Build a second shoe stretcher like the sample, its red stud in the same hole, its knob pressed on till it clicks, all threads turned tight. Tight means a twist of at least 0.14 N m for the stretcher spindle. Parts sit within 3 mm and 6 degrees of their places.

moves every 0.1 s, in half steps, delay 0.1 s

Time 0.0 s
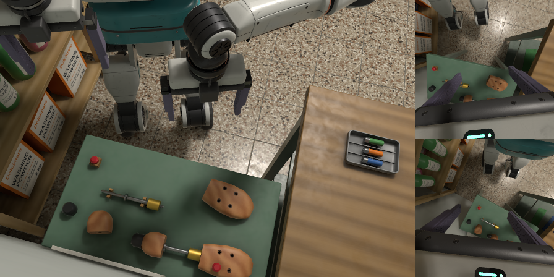C568 R441650347500600500599500510128e371596369 L507673334500600500599500511128e571616372

hold
B500500503
B499500510
B497500521
B496500531
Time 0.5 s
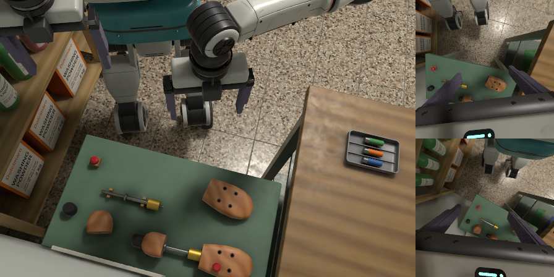C568 R443650346500600500599500513128e372596368 L509673335500600500599500513128e572616374

L502500502 B495500541
R502500500 B494500549
B493499557
B492499564
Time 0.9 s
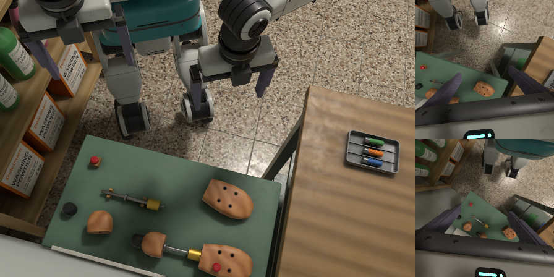C568 R455650346500600500597500526128e381596359 L522673344500600500597500526128e578616389

B491500570
L502500502 B491500574
R502500502 B491499577
B490499578
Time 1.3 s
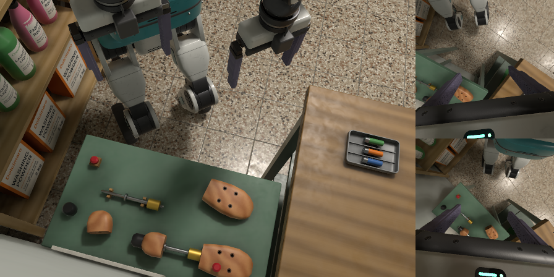C568 R475650350500600500589500546128e398596347 L540673362500600500589500546128e585616417

B490499578
B491499577
B491499575
B491500571
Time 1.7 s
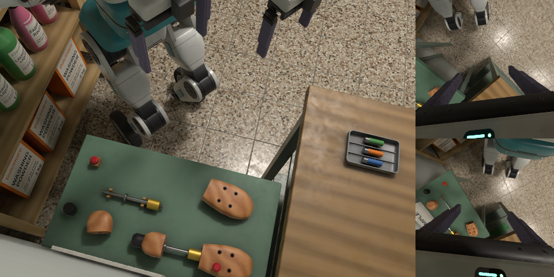C568 R494650358500600500575500566128e421596337 L555673386500600500575500566128e585616450

B492500565
B493500559
R500500498 L500500498 B494500551
B495500543
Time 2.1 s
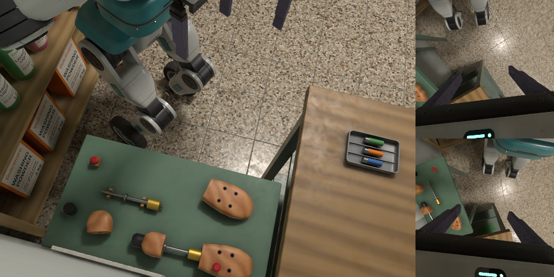C568 R508650369500600500561500579128e441596333 L562673407500600500561500579128e579616478

B496499534
R500500498 L500500498 B497499524
B498500513
R498500498 L499500496 B501501502
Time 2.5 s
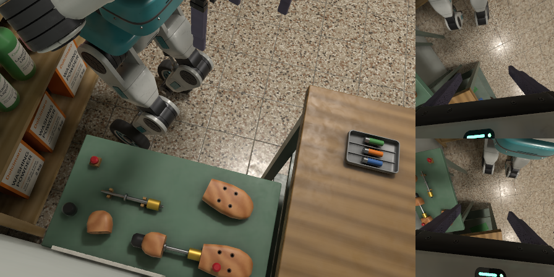C568 R514650374500600500553500585128e452596333 L564673418500600500553500585128e574616491

L500500498 B510500489
B524499476
B537499463
B548498452
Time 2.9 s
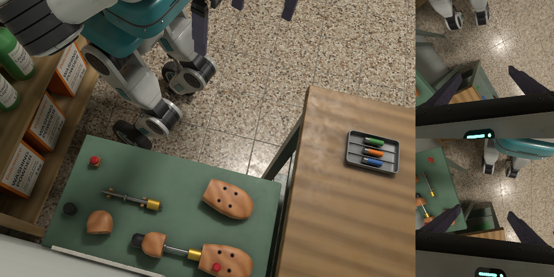C568 R515649368500600500557500582128e452596330 L568672409500600500557500582128e579616485

R502502498 B555497444
L499500496 B559497440
B560497439
B558497442
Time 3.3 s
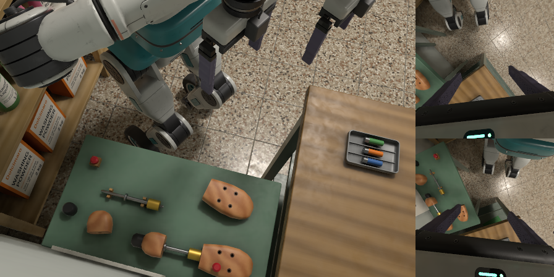C568 R520650344500600500571500571128e452596319 L579673376500600500570500571128e601616451

B551497448
B542498457
R497498503 B531499468
L499498504 B518500481
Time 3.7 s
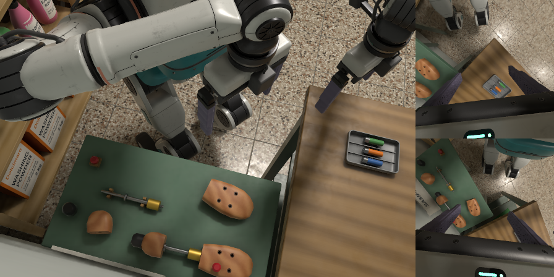C568 R521650323500600500580500560128e449596308 L584673345500600500580500560128e618616414

B505500492
R501498504 L499498506 B498500492
B496500481
R500500498 L500500498 B495500468
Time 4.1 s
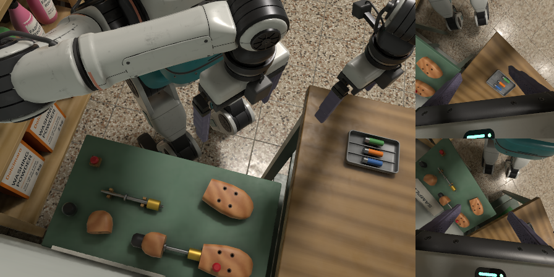C568 R519650321500600500583500556128e447596307 L583672341500600500582500557128e621616405

B495500457
R496500501 B494500447
B493500439
L500500498 B492501432
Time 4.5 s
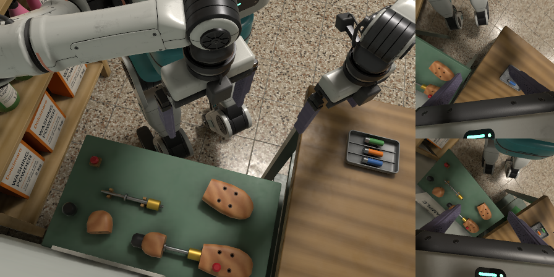C568 R504650321500600500590500544128e433596316 L570673332500600500590500544128e618616392

B491501428
B490501425
B490501424
L498500500 B491501425
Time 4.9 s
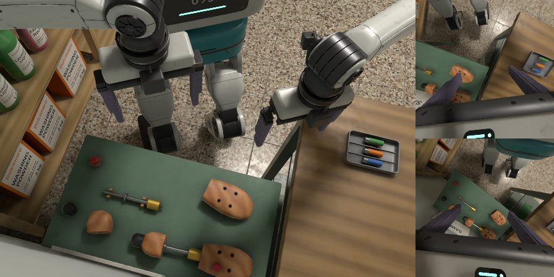C568 R482650326500600500597500523128e412596336 L549673321500600500597500523128e609616370

R500500500 B491500428
L500500500 B491500433
B492500440
B494501448
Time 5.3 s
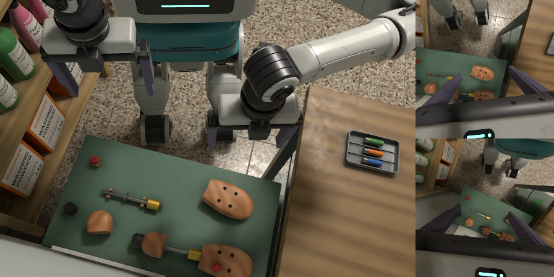C568 R462650335500600500600500502128e395596361 L526673316500600500600500502128e594616350

L502500500 B495501457
B496500468
R502500500 L502500500 B497500480
L502500500 B499500492
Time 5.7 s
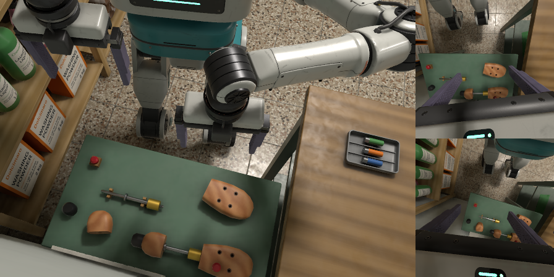C568 R452650342500600500599500490128e388596377 L513672315500600500599500490128e584616340

hold
hold
R500500500 L500500500
hold
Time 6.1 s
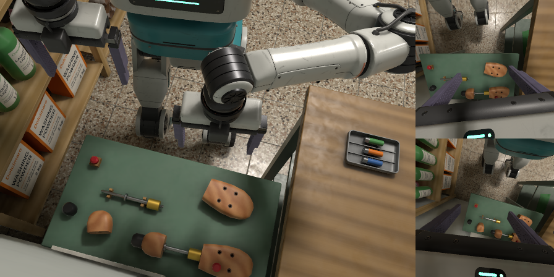C568 R452650342500600500599500489128e388596379 L513672315500600500599500489128e583616339

hold
R506510489502512498460 L503508495505490503468
R513520477502524498460 L506516490511478506500
R518524469502532498460 L510520488514470507500
R518526469503534497460 L510522488514468509500
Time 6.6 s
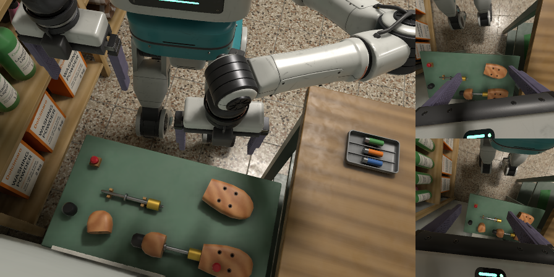C568 R453652340501600501598499480114e389597377 L514674314498600504600502497122e584617339

R517528467503534495460 L510520488514468509500
R519528465503536495460e515500484 L510522488516468509500
R519528465501536496460e517498486 L509522486516468509500
R519526467501536496460e515502484 L509522486516468507500
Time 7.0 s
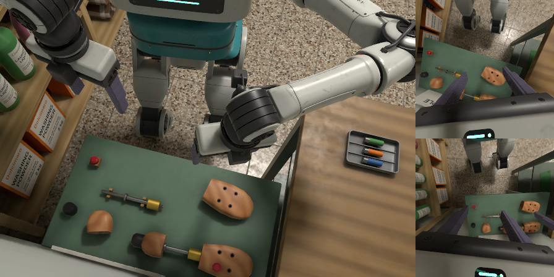C568 R457658332504600503589497455088e393597373 L516679312489598514597508522096e588622339

R519528467501536496500e515506482 L509524486516468507500
R519530467501534496466e516506482 L509528486514468509500
R519532465503534495500e516506482 L509530486514468509500
R519534467503536495500 L509534486514468509500
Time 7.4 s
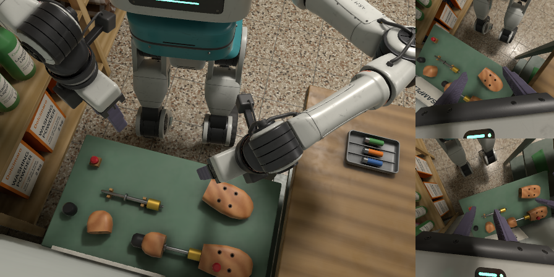C568 R461664325508600503573496432048e396598369 L518684308478595522588510546096e592627339

R517536467501536496500 L507538484516468509500
R517540466501534496500 L507540484516468509500
R519542465501534496500 L507544484514470507500
R519546467503534495500 L509546484514468507500
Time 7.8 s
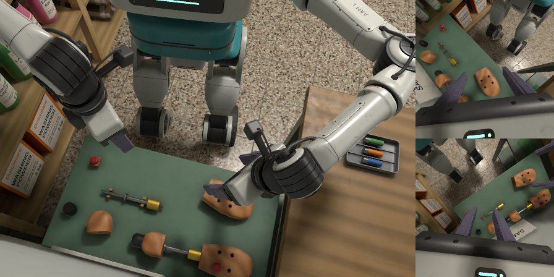C568 R465672318512599502552496415044e400600364 L519692305466590526573508568096e596634340

R519548467503536495500 L509548484514468509500e516524507
R519552465501536496500 L508548482514468509500
R519556465501534496500 L509542484514470507500
R517560466501534496500 L507536486511476506500
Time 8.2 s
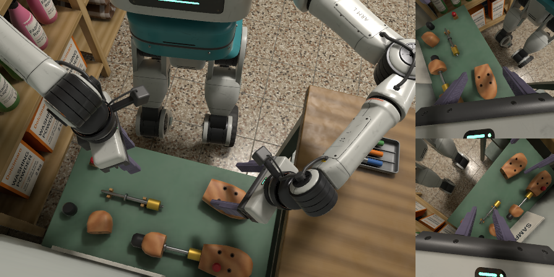C568 R470683310515599501527497404044e404604359 L521703301454585526554503584096e599640342

R517560466501536496500e524518478 L504522491507486505500
R517562466501536496500e526520478
R519562465501534496500e525526476
R519560465501534496500e525528476
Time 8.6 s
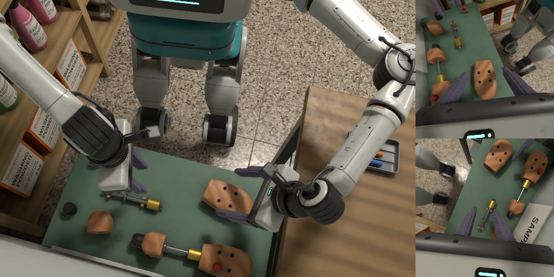C568 R474697303518598498500498400044e410609354 L523708299448582526544499590096e601643343

R516552470501530496500e522526481
R511542477502524498500
R507522486500514498500
hold
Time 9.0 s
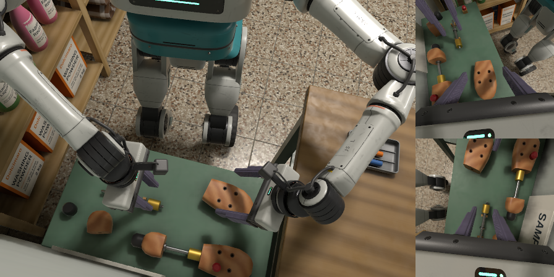C568 R477708296520598496478500403044e415615349 L522708299448582526544500590096e601643343

hold
hold
hold
R498522498 L498522498
